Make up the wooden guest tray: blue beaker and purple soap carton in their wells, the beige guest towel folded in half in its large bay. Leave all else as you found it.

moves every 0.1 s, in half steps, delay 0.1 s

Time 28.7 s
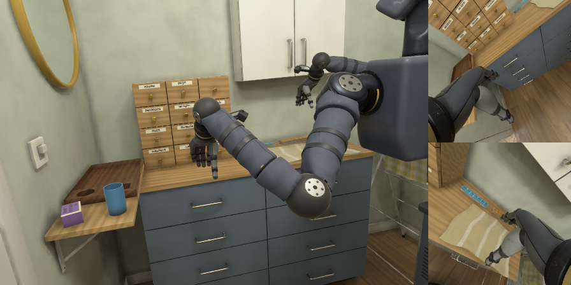C515 R606543576500600500477500597096t515488623i521606624m504606625r487607622l472604602e690517549 L492568448500600500523500403096t515512623i521394624m504394625r487393622l472396602e546564384

hold
R500496500 L500496500
R500486500e500488500 L500488500e500488500
R500474500e500474500 L500474500e500474500
R501464498e500464500 L500464500e500464500
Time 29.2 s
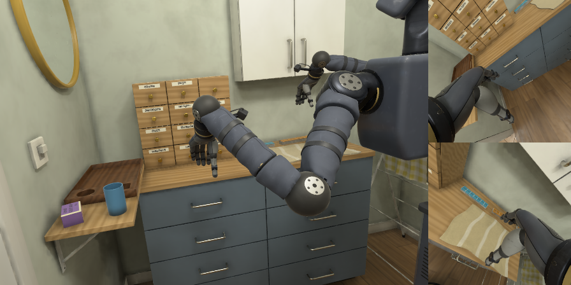C515 R606541576500600500477500597096t515488623i521606624m504606625r487607622l472604602e690515549 L492566448500600500523500403096t515512623i521394624m504394625r487393622l472396602e546563384

R501454498e500458500 L501454498e497458500
R500450500e500454500 L501450498e497456500
R500454500e500456500 L500454500e497456500
R500460500e500458500 L500458500e500458500
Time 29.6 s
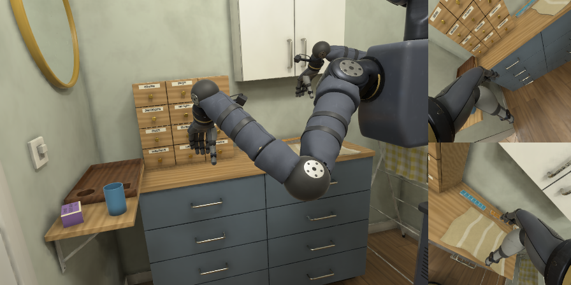C515 R606530576500600500477500597096t515488623i521606624m504606625r487607622l472604602e690506549 L493556448500600500523500403096t515512623i521394624m504394625r487393622l472396602e545554384

R502460501e500460500 L500460500e500460500
R502460501e500460500 L502458501e500460500
R501458498e500460500 L502458501e500460500
R501458498e500458500 L500458500e500460500
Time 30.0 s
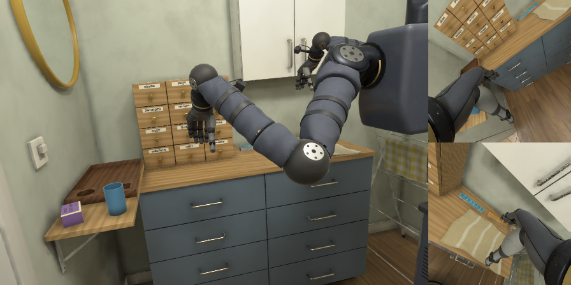C515 R606521576500600500477500597096t515488623i521606624m504606625r487607622l472604602e690497549 L493547448500600500523500403096t515512623i521394624m504394625r487393622l472396602e545545384

R500460500e500460500 L500460500e500460500
R500462500e500460500 L500460500e500460500
R500462500e500462500 L500462500e503462500
R500460500e500460500 L501460498e503460500
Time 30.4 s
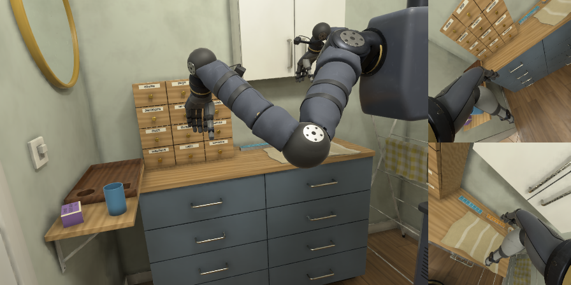C515 R606511576500600500477500597096t515488623i521606624m504606625r487607622l472604602e690486549 L492537448500600500523500403096t515512623i521394624m504394625r487393622l472396602e545534384

R500460500e500458500 L501460498e501458498
R500460500e500460500 L500460500e500460500
R502464501e502464501 L500464500e503462500
R500474500e503470500 L500474500e506468499
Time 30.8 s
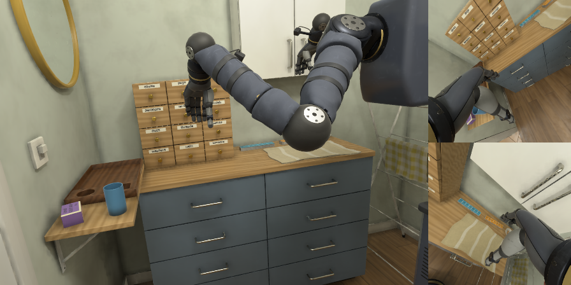C515 R606504576500600500477500597096t515488623i521606624m504606625r487607622l472604602e690479549 L492529448500600500523500403096t515512623i521394624m504394625r487393622l472396602e545527384

Le506482499
hold
R502498501
hold
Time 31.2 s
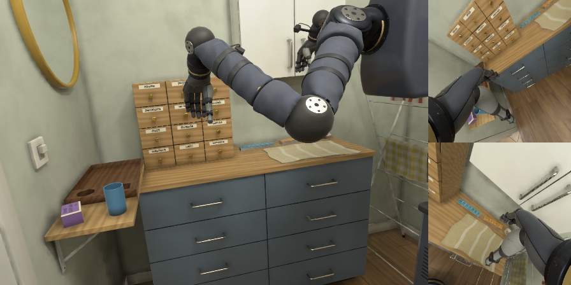C515 R606502576500600500477500597096t515488623i521606624m504606625r487607622l472604602e690475549 L492527448500600500523500403096t515512623i521394624m504394625r487393622l472396602e546523384

hold
hold
B500500503
B500500509
L500498500 B500500517
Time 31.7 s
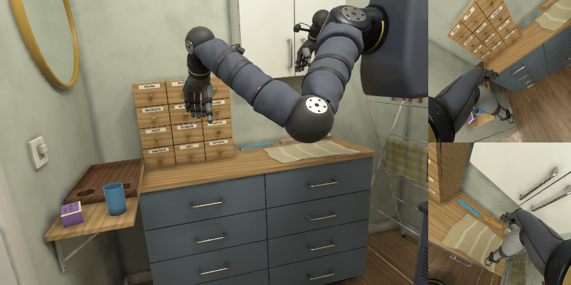C515 R606501576500600500476500597096t515488623i521606624m504606625r487607622l472604602e690475549 L492527447500600500524500403096t515512623i521394624m504394625r487393622l472396602e546523384

B500500526
R497500497 L500500497 B500500534
B500500541
L500500497 B500500548
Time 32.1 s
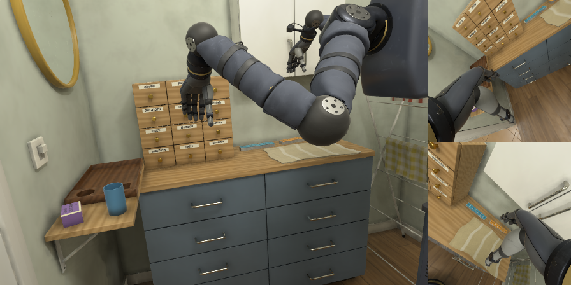C515 R593501571500600500468500595096t515488623i521606624m504606625r487607622l472604602e682475552 L492527434500600500532500405096t515512623i521394624m504394625r487393622l472396602e550523377

B500500554
R498498499 B500500560
B500500566
L500500497 B500500571
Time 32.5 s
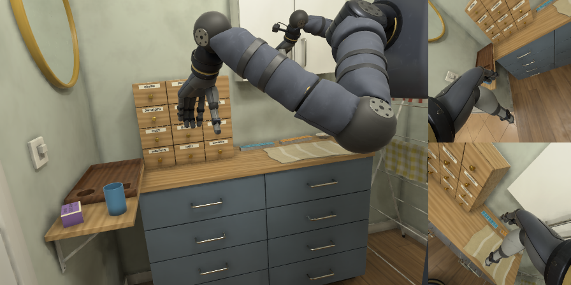C515 R571501560500600500452500588096t515488623i521606624m504606625r487607622l472604602e662475556 L495527407500600500548500412096t515512623i521394624m504394625r487393622l472396602e561523362

B500500574
R501500498 B500500577
B500500579
B500500581
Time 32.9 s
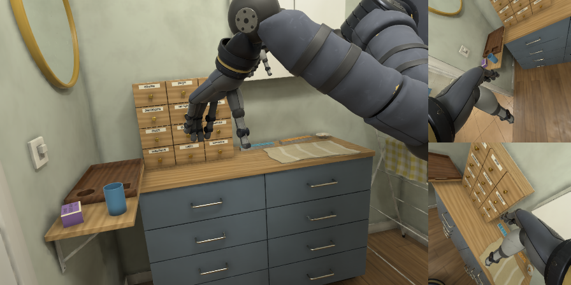C515 R544501539500600500433500574096t515488623i521606624m504606625r487607622l472604602e635475556 L505527373500600500567500426096t515512623i521394624m504394625r487393622l472396602e580523345

B500500582
B500500582
B500500581
B500500579
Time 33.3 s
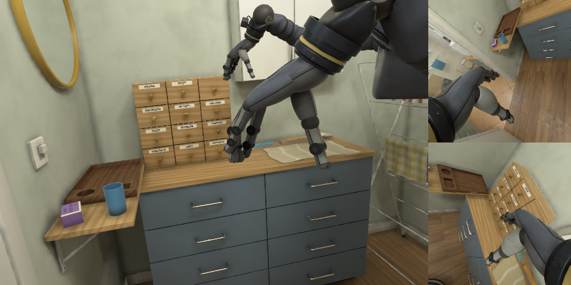C515 R522501511500600500417500555096t515488623i521606624m504606625r487607622l472604602e605475549 L526527340500600500583500445096t515512623i521394624m504394625r487393622l472396602e605523331

B500500576
B500500573
L502498501 B500500569
B500500564
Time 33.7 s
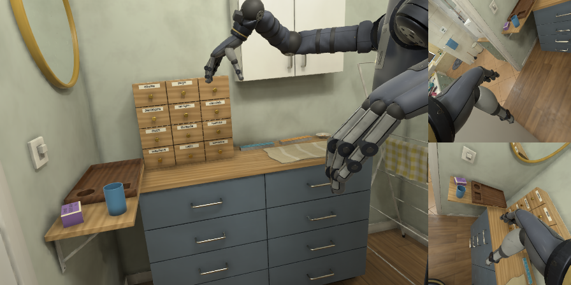C515 R508501480500600500406500535096t515488623i521606624m504606625r487607622l472604602e580475537 L551527315500600500594500465096t515512623i521394624m504394625r487393622l472396602e631523324

B500500558
B500500552
B500500545
L497500503 B500500538
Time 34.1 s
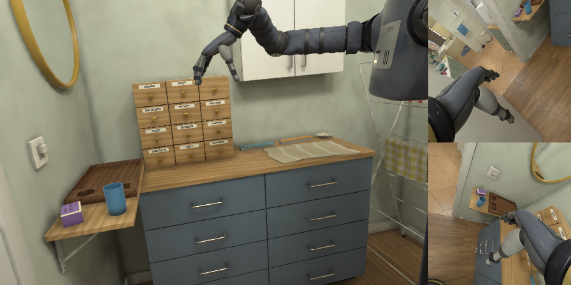C515 R502501455500600500402500518096t515488623i521606624m504606625r487607622l472604602e563475523 L574527300500600500598500482096t515512623i521394624m504394625r487393622l472396602e652523324

R500500503 B500500530
B500500523
R499500504 B500500515
R501500506 L499498502
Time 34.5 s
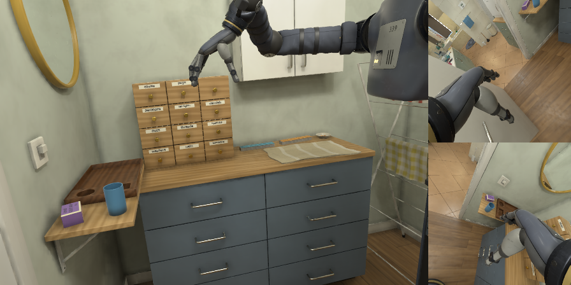C515 R501501443500600500400500509096t515488623i521606624m504606625r487607622l472604602e555475514 L585527294500600500600500491096t515512623i521394624m504394625r487393622l472396602e662523325

B504500500
B512500496
B523500493
R490504500 B533500489
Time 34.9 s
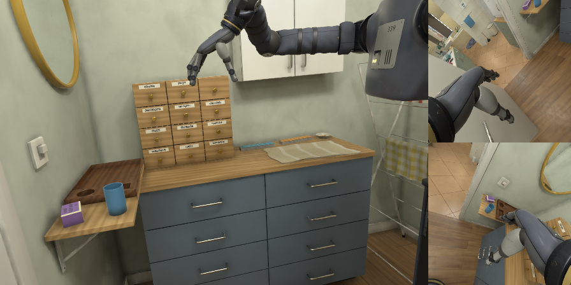C515 R499501444499600500400499509096t515488623i521606624m504606625r487607622l472604602e552475514 L583527295499600500600501491096t515512623i521394624m504394625r487393622l472396602e661523325

L488502503 B542499487
B549499485
B556499484
B561499483
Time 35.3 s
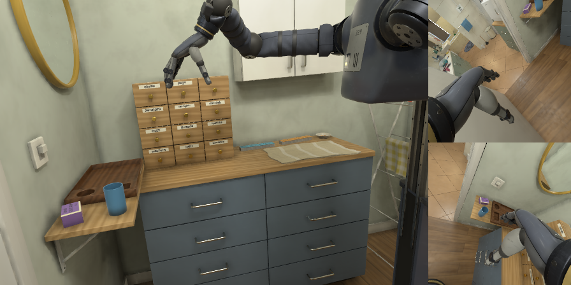C515 R479501452500600500401500514096t515488623i521606624m504606625r487607622l472604602e537475520 L556527300500600500599500486096t515512623i521394624m504394625r487393622l472396602e639523326

B564499482
B566499481
B567499480
R500500503 B565499481
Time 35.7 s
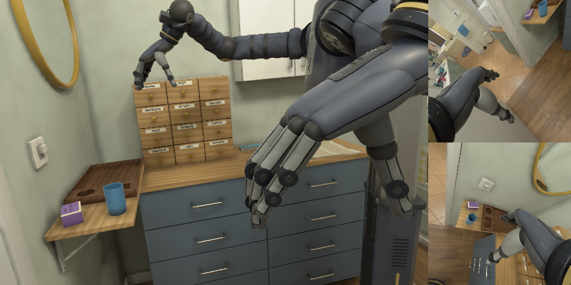C515 R452501465500600500402500519096t515488623i521606624m504606625r487607622l472604602e514475529 L520527308500600500598500481096t515512623i521394624m504394625r487393622l472396602e605523330

B562499482
R504498501 B557499483
B550499485
B543499488
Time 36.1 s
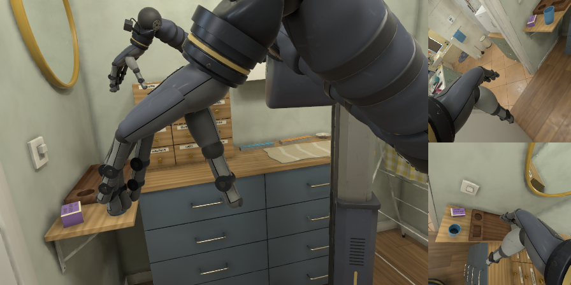C515 R427502479500600500403500525096t515488623i521606624m504606625r487607622l472604602e493475540 L486527319500600500597500475096t515512623i521394624m504394625r487393622l472396602e572523336

B535500491
B525500494
B514500495
hold
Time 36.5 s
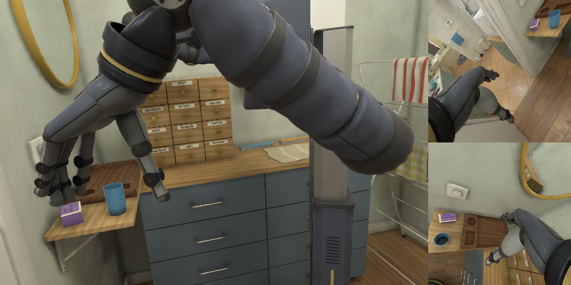C515 R414502486500600500404500527096t515488623i521606624m504606625r487607622l472604602e480475546 L469527325501600500596499473096t515512623i521394624m504394625r487393622l472396602e553523340

hold
hold
hold
hold
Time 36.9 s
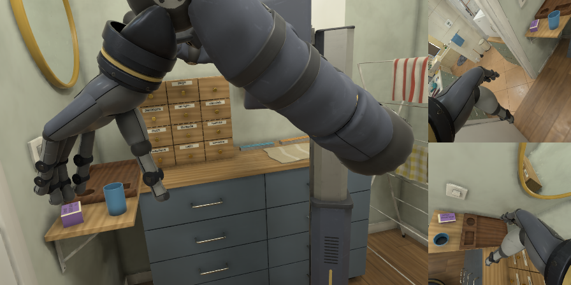C515 R415501486500600500404500527096t515488623i521606624m504606625r487607622l472604602e479475546 L470527325500600500596500473096t515512623i521394624m504394625r487393622l472396602e552523340

hold
R500500500
R504500495497498500500
R506504489493496499500
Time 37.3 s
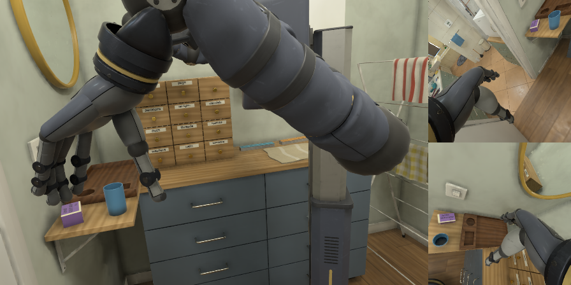C515 R414502486500600500404500527096t515488623i521606624m504606625r487607622l472604602e479475546 L469527325500600500596500473096t515512623i521394624m504394625r487393622l472396602e552523340

R506510487488496498500e504508508
R504514483484494497500e504506508
R506516477480492497500e506510512
R511516470475492496500e506514515
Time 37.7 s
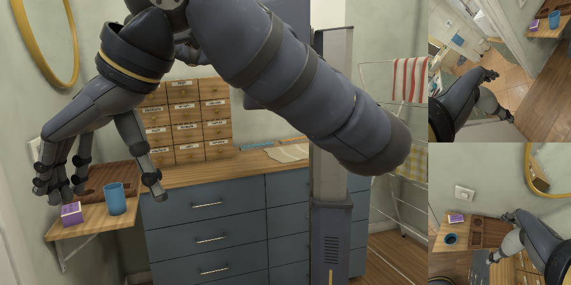C515 R416504482502599490403504523096t515488623i521606624m504606625r487607622l472604602e480476548 L470527325500600500596500473096t515512623i521394624m504394625r487393622l472396602e552523340

R518516465471490495500e509518518
R523516459465490492500e511524519
R523512455461490492500e512524520
R526506452455490492500e514524521
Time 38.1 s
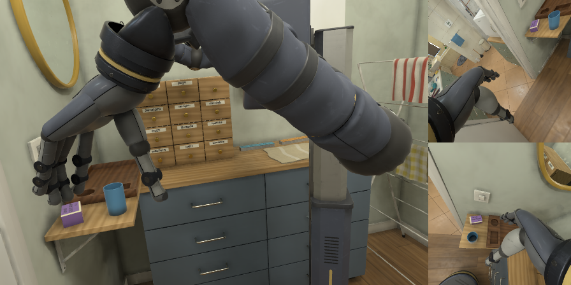C515 R420507473508594467402513514096t515488623i521606624m504606625r487607622l472604602e482480551 L470527325500600500596500473096t515512623i521394624m504394625r487393622l472396602e552523340

R532500451452492490500e519528528
R536492452446494487500e518528525
R538484453443496485500e522530528
R539472457438496484500e523530526
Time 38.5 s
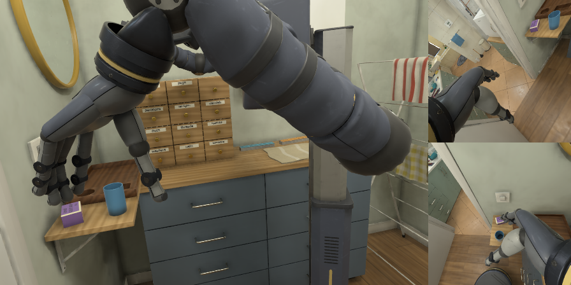C515 R429505459520570432403526499096t515488623i521606624m504606625r487607622l472604602e486487558 L470527325500600500596500473096t515512623i521394624m504394625r487393622l472396602e552523340

R540460463434500480500e527532530
R537450473431504478500e530536529
R532442485428506475500e533534532
R526434500426508474500e536532532
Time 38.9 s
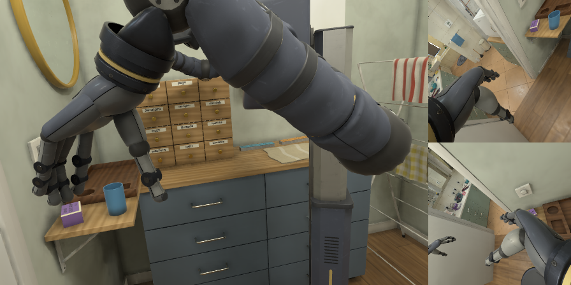C515 R436495452526530408408536486096t515488623i521606624m504606625r487607622l472604602e491493563 L470527325500600500596500473096t515512623i521394624m504394625r487393622l472396602e552523340

R517430517424514470500e539536528
R507428533424518467500e540534527
R497434552424520464500e545532531
R486442571423524462500e546530529
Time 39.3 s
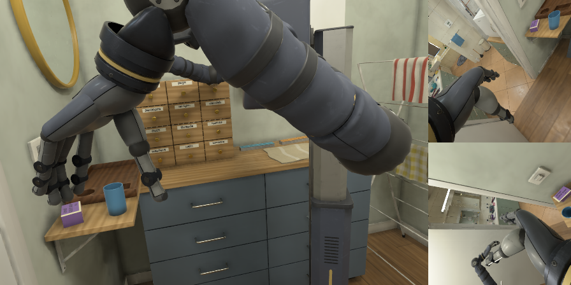C515 R438477457515471406415545473096t515488623i521606624m504606625r487607622l472604602e499500569 L470527325500600500596500473096t515512623i521394624m504394625r487393622l472396602e552523340

R476456588423528459500
R470472604424532457500e550530524
R469494616425536456500e552528524
R468518626429540454500e552524521
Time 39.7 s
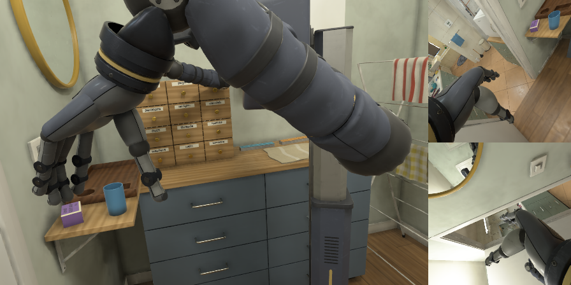C515 R431467479478425438424553463096t515488623i521606624m504606625r487607622l472604602e509505576 L470527325500600500596500473096t515512623i521394624m504394625r487393622l472396602e552523340

R473542632434542452500
R482564637435546450500
R494584636438548450500
R509602630442550448500
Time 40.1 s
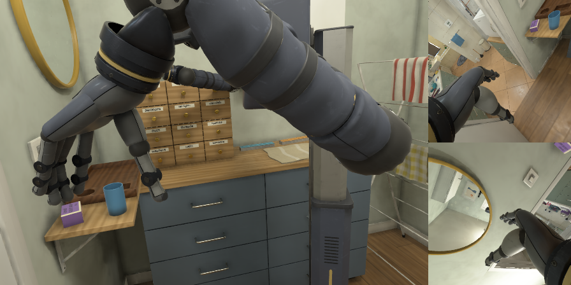C515 R425477510437423493432560459096t515488623i521606624m504606625r487607622l472604602e521509581 L470527325500600500596500473096t515512623i521394624m504394625r487393622l472396602e552523340

R528612622444552448500
R543620609443552447500
R554624592437554447500
R558622565426554451500e515538484
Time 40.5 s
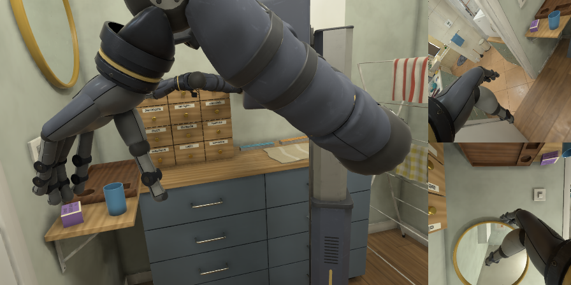C515 R431504538420462547442568455096t515488623i521606624m504606625r487607622l472604602e532513583 L470527325500600500596500473096t515512623i521394624m504394625r487393622l472396602e552523340

R549608529419552461500e501560467
R530584498416546474500e490574451
R513562480418540483500e487576443
R506550474422536489500e489572437
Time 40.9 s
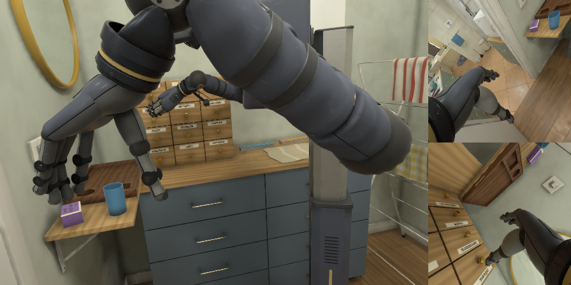C515 R441528544441522577440551439096t515488623i521606624m504606625r487607622l472604602e534524577 L470527325500600500596500473096t515512623i521394624m504394625r487393622l472396602e552523340

R504544473428534491500e493568435
R507542475432532492500e499562435
R512540476435532489500e504556437
R513538477439532487500e506548438
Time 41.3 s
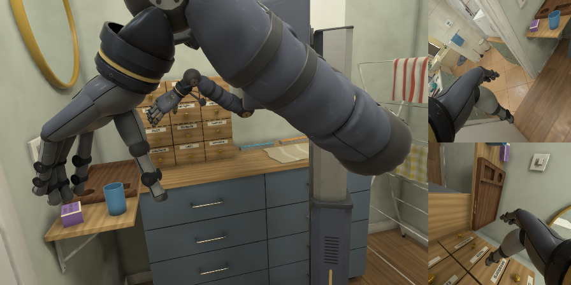C515 R444541537466571562425519437096t515488623i521606624m504606625r487607622l472604602e533542560 L470527325500600500596500473096t515512623i521394624m504394625r487393622l472396602e552523340

R515538478443530488500e509542441
R518536478449528487500e511538445
R516532480453524488500e510532449
R517528483459522487500e512526453
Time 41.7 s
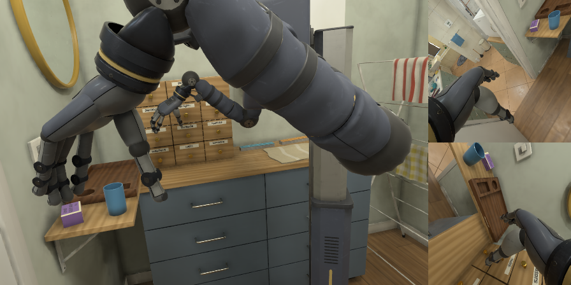C515 R448549532483592537415505448096t515488623i521606624m504606625r487607622l472604602e535548550 L470527325500600500596500473096t515512623i521394624m504394625r487393622l472396602e552523340

R517526485463522488500e511522458
R516524487468518489500e512518463
R514520488472514490500e509514469
R512514492478512492500e507510472
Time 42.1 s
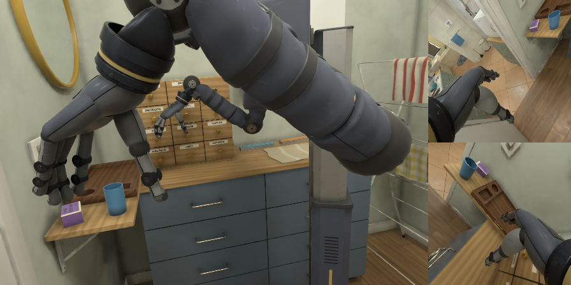C515 R452555528495599511408500461096t515488623i521606624m504606625r487607622l472604602e538554541 L470527325500600500596500473096t515512623i521394624m504394625r487393622l472396602e552523340

R508510493484510495500
R507508495489508494500
R504504498
R501502498498500499500
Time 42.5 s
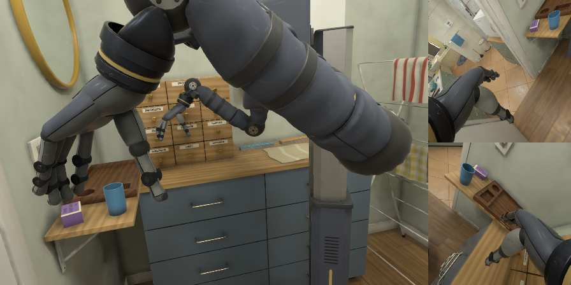C515 R454557526500600500405500467096t515488623i521606624m504606625r487607622l472604602e539555536 L470527325500600500596500473096t515512623i521394624m504394625r487393622l472396602e552523340

R500500500
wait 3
Lr500503501
Li501500500m501500500r500525500l501510505
Li502500500m502500500r501555484l504540505
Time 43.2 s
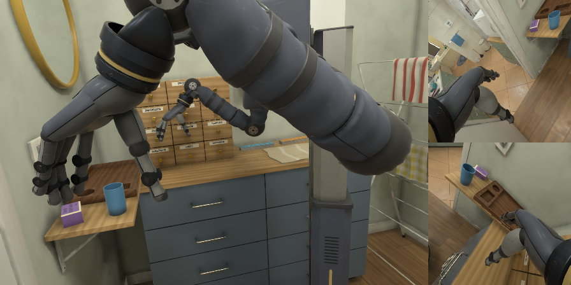C515 R454557526500600500406500467096t515488623i521606624m504606625r487607622l472604602e539555536 L470527325500600500596500473096t515512623i521394624m504394625r487394622l472396602e552523340

Lr502559458l507562484
Li502500500r503539446l506553457
Lr501513461l503526456
Lr501502483l500503472
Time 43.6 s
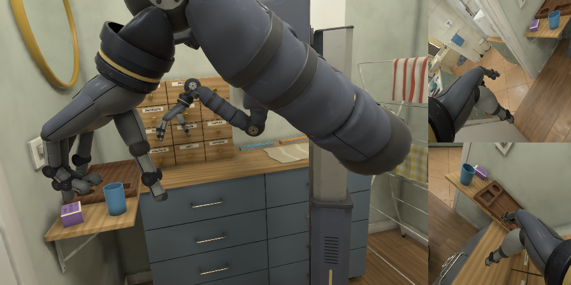C515 R454557526500600500406500467096t515488623i521606624m504606625r487607622l472604602e539555536 L470527325500600500596500473096t515512623i523395624m506394625r489458584l478458589e552523340

Ll500500493
L498502506500502500500t500495501i500508501m500505500l501499496
L488506524499506502500t500488501i500515501m500512500r500500499
L475510547496512505500m500512500
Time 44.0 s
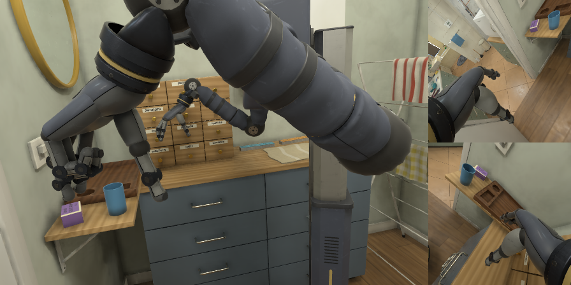C515 R454557526500600500406500467096t515488623i521606624m504606625r487607622l472604602e539555536 L470527325500600500596500472096t515511623i524397625m506395625r490460567l479462562e552523340

L464516571492518507500t500494500i500504500m500511500l500500499
L454520586491524508500t500495500i500501500m500505500
L447522591492524509500t500494501i500503500m500501500
L443522593492524509500t500487501i499507500m500503500r500499498l500499498
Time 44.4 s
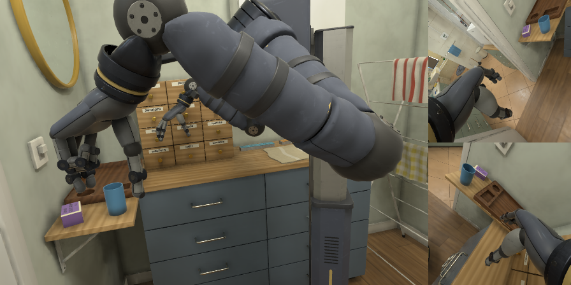C515 R454557526500600500406500467096t515488623i521606624m504606625r487607622l472604602e539555536 L462530339496600495591502460077t515500624i524408626m506409625r490460566l479461560e549525341

L440522591492524509500t500495500i500501500r500499500l500500499
L437520588492524509500t500502500i500498500m500501500r500500501l500500501
L436520587494524508500t500506499l500500501
L436520587494522508500
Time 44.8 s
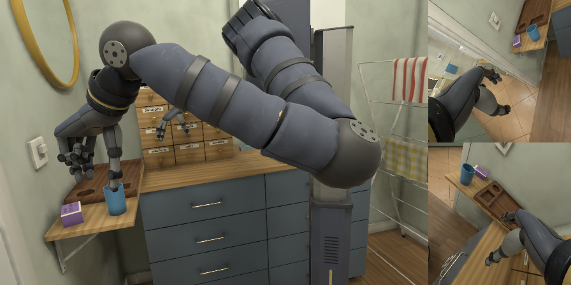C515 R454557526500600500406500467096t515488623i521606624m504606625r487607622l472604602e539555536 L448535359488599490582504443066t515492625i524411626m506411625r490459566l479461559e541526338

L439518589492522509500
L443518593492520509500
L452518598495520509500
L461518602497520507500
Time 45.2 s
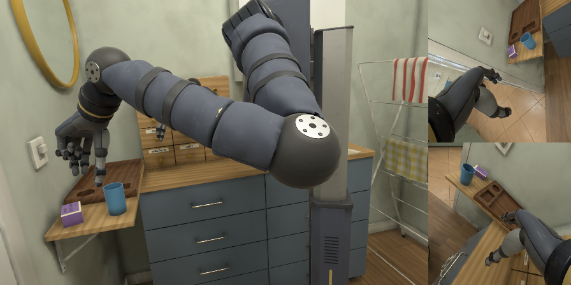C515 R454557526500600500406500467096t515488623i521606624m504606625r487607622l472604602e539555536 L434540378481597487572505430072t515497624i524410625m506410625r490460566l478461560e525522333

L467516605494520508500
L473516604494520508500
L477518605497518507500e416508528
L482518606497518507500e425546552
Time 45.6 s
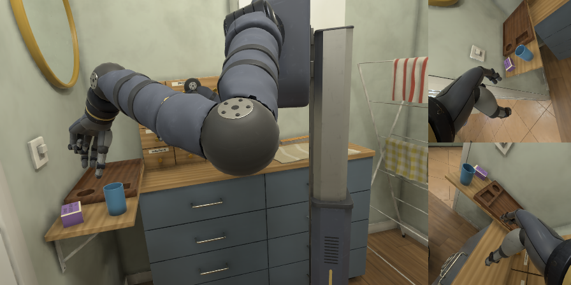C515 R454557526500600500406500467096t515488623i521606624m504606625r487607622l472604602e539555536 L427544401474596486560504420072t515497624i524410625m506410625r490460566l478461560e506515332

L492518609494522508500e432562569
L499520610494522508500
L505520609494522508500
L510524606494522508500
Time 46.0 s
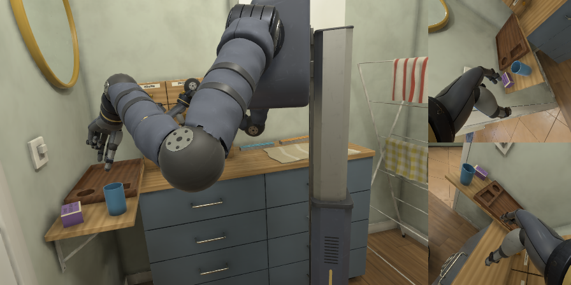C515 R454557526500600500406500467096t515488623i521606624m504606625r487607622l472604602e539555536 L424548425467593485547503412072t515497624i524410625m506410625r490460566l478461560e490527346

L505536596495522509500
L495548583497518507500
L482558565496512505500
L472562547
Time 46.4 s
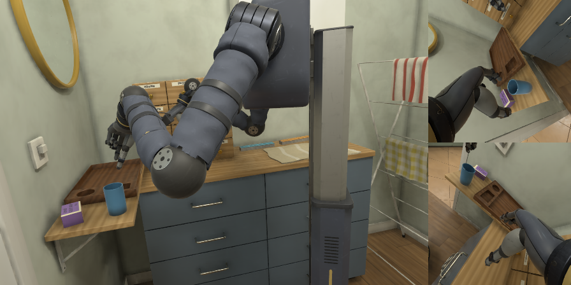C515 R454557526500600500406500467096t515488623i521606624m504606625r487607622l472604602e539555536 L424556446460591487532500405072t515497624i524410625m506410625r490460566l478461560e483537362

L475556528500502500500
L479542514
L486522504502500501500
hold
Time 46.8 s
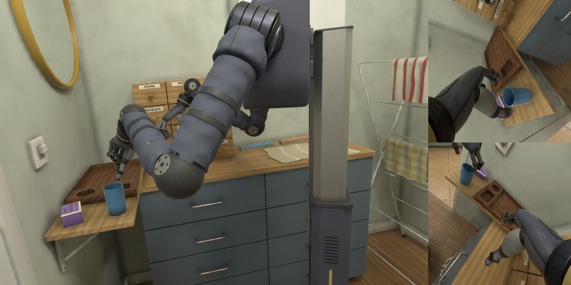C515 R454557526500600500406500467096t515488623i521606624m504606625r487607622l472604602e539555536 L419568454459590487529499404072t515497624i524410625m506410625r490460566l478461560e482541369

hold
hold
L493518497
L485536496
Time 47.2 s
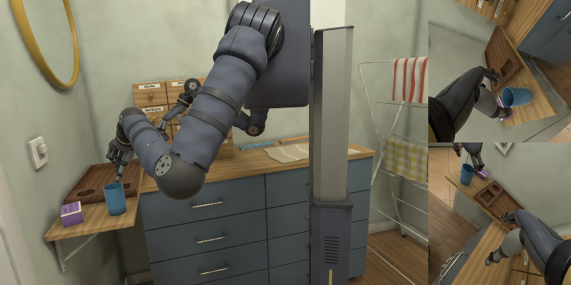C515 R454557526500600500406500467096t515488623i521606624m504606625r487607622l472604602e539555536 L418568454459590487529500404072t515497624i524410625m506410625r490460566l478461560e482541370

L482546493
L481548492
L482544493
L485536496
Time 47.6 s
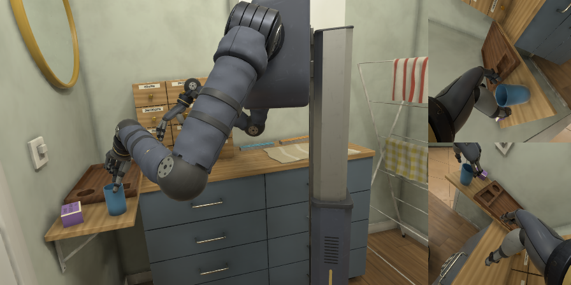C515 R454557526500600500406500467096t515488623i521606624m504606625r487607622l472604602e539555536 L414578452459590487529500404072t515497624i524410625m506410625r490460566l478461560e483542370

L491520498
hold
hold
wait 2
Lt500494500i500504500m500504500
